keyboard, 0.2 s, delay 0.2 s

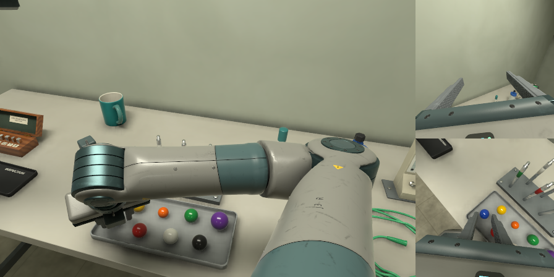R -194 488 404, -20 87 44, 91 0 41, 40. L -206 58 573, 80 10 59, 59 -29 -75, 128. Camera 529, 0 57 82, 100 -1 0

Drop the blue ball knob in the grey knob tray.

R> d3 r34 s8 z25
